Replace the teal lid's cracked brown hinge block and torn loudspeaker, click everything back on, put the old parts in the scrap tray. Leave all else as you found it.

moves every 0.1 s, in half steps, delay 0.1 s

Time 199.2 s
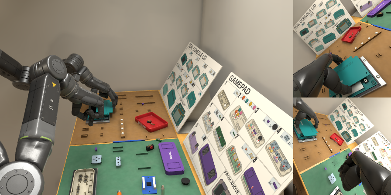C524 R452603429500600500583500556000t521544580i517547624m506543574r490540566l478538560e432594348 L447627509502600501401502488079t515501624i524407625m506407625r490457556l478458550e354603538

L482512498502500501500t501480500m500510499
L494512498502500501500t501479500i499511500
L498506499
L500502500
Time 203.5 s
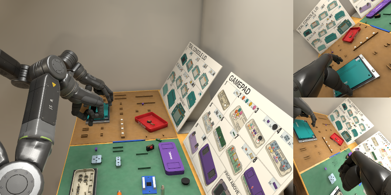C524 R452603429500600500583500556000t521544580i517547624m506543574r490540566l478538560e432594348 L443623508502600503401502487092t515507625i523399625m506403625r490460566l479461560e353602540

Lt500504499i494496499m501539454
Lt500503499m501517465
hold
Lm500501495
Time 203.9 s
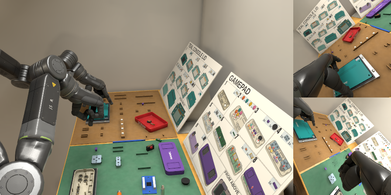C524 R452603429500600500583500556000t521544580i517547624m506543574r490540566l478538560e432594348 L443623508502600503401502487072t515512623i516395624m506455580r490460566l479461560e353602540

hold
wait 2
L510498492500504500500t500491501i500504501
L524498482500510500500t500486501i500509501
L543500469499518502500t500485500i500512501
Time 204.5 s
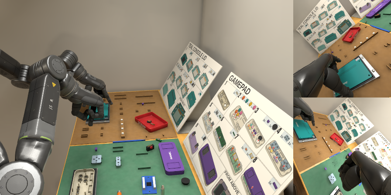C524 R452603429500600500583500556000t521544580i517547624m506543574r490540566l478538560e432594348 L443623508502600503401502488069t515511623i515397625m506456575r490460566l479461560e353602539

L558500460499524502500t500488494i500509499
L572502450497530501500t500488487i500509492
L578504444497532501500t501489484i500511485
L576508445497530501500t501490487i501511483
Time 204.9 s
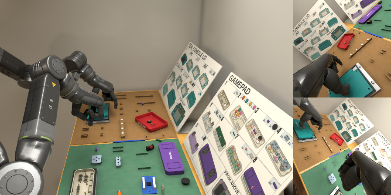C524 R452603429500600500583500556000t521544580i517547624m506543574r490540566l478538560e432594348 L452623502501600502400501500046t515494621i516410625m506456575r490460566l479461560e364601535

L570510450499528502500t501489493i501510489
L554514462498524499500t501490498i501510496
R497498501 L539516471498518499500t501488499i501510499
L520518485498510499500t501492500i501511500
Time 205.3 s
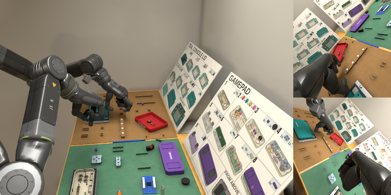C524 R452603429500600500583500556000t521544580i517547624m506543574r490540566l478538560e432594348 L468626491500600501402500522023t517479606i517426608m506456575r490460566l479461560e377599528

L509514494500506500500i501505500
Lt500498500i500505500
Lt499503500
L497500501t500501500i500502500
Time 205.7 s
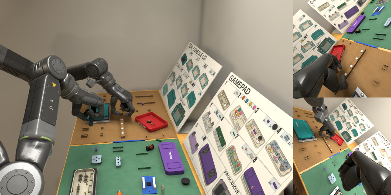C524 R452603429500600500583500556000t521544580i517547624m506543574r490540566l478538560e432594348 L471629489500600500404499528010t518470606i518435608m506457575r490460566l479461560e379599526

hold
Lt501497499i501504498m500500499r500500499l500500499
Lt500498500i500501500m501500500r500500501l500501500
Lt500497499i500503499r499500500
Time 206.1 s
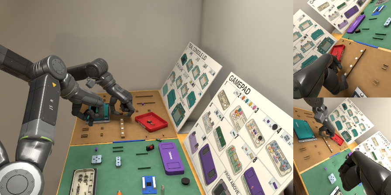C524 R452603429500600500583500556000t521544580i517547624m506543574r490540566l478538560e432594348 L471629489500600500404500528010t518471606i518437608m506457574r490460566l479461559e379599526

L497496501t500499501i500499501m500500501r500500501l500500501
Li500499500
Lm499500500
L497498501
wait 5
L497508501
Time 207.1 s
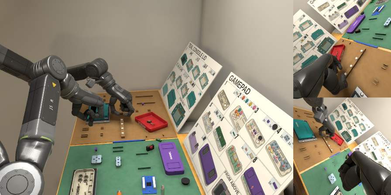C524 R452603429500600500583500556000t521544580i517547624m506543574r490540566l478538560e432594348 L471629489500600500404500528007t518469607i518437608m506457574r490460566l479461560e379599526

L498516499
L498522499
L498516499
L497514501
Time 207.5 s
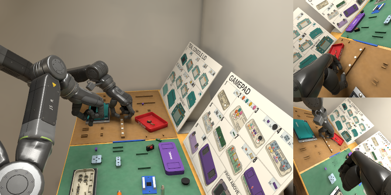C524 R452603429500600500583500556000t521544580i517547624m506543574r490540566l478538560e432594348 L471632489500600500404500527007t518469607i518437608m506457574r490460566l479461560e378600526

L497508501
hold
hold
Lt500497499i500502500
Lt500495499i500505500
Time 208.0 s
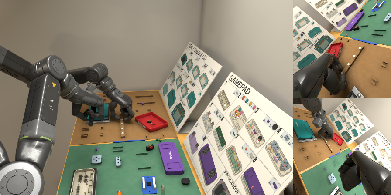C524 R452603429500600500583500556000t521544580i517547624m506543574r490540566l478538560e432594348 L471634489500600500404500528007t518469607i518437608m506457574r490460566l479461560e377601526

hold
Lt500497500i501505500
Li501505500
Lt500504500i501505500
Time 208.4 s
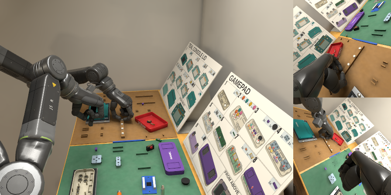C524 R452603429500600500583500556000t521544580i517547624m506543574r490540566l478538560e432594348 L471634489500600500404500528000t518464606i519442608m506457574r490460566l479461560e377601526

Lt500504500i500505500
Lt500502500i500501500
Lt500497499i500502498m500499499r500500499l500500499
Lt501493497i501504496m500500497r500500497l500500497
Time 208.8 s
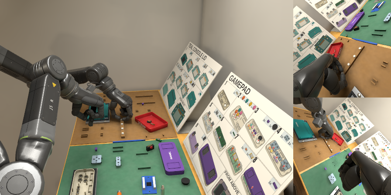C524 R452603429500600500583500556000t521544580i517547624m506543574r490540566l478538560e432594348 L471634489500600500404500528001t518467606i519446608m506457574r490460566l479461560e377601526

Lt501490496i502507496l501500497
Lm500500497r500500497
Li501508496m500500497r500500497l501499497
Lm500500497
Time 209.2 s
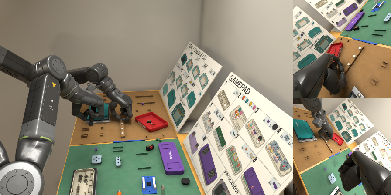C524 R452603429500600500583500556000t521544580i517547624m506543574r490540566l478538560e432594348 L471634489500600500404500527000t518465606i521446608m506457571r490460563l479461557e377601526

Lt501491495m500500497r500500497
Li501509495m500500497r500500497l500500498
hold
Lm501500497r500499497l500500498
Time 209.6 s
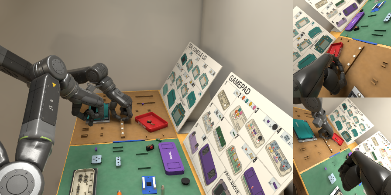C524 R452603429500600500583500556000t521544580i517547624m506543574r490540566l478538560e432594348 L471634489500600500404500528000t518465607i520446608m506457567r490460560l479460554e377601526

Le497506493
L498498499t501494497i498506496m500499497l500499498e497520476
Lt501497499i497504497r499499499e495532461
Le495536451
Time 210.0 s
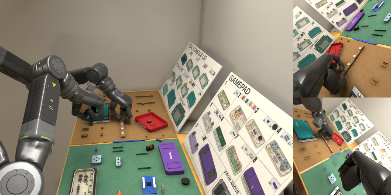C524 R452603429500600500583500556000t521544580i517547624m506543574r490540566l478538560e432594348 L471634489500600500404500528000t517464606i521446609m507456564r491459557l479459552e377602524

Lm500499500r499498500e495530453
Lm500500501r500499500
Lt501495497
Lt501494497i501505497
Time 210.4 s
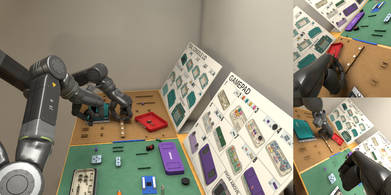C524 R452603429500600500583500556000t521544580i517547624m506543574r490540566l478538560e432594348 L471634489500600500404500528000t518465607i519446608m506455564r490457557l478459551e376608516

Lm500499499r500500499l500499500
hold
Lr500499499
hold
L499494502i501504497
L499488502t501495498
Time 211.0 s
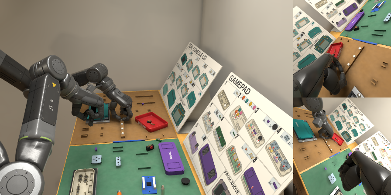C524 R452603429500600500583500556000t521544580i517547624m506543574r490540566l478538560e432594348 L471634489500600500404500528000t518465607i519446608m506455563r490457556l478458551e376608516

L497480501
L494474506i501504498m500501501
L486466517r500501501
L472464542
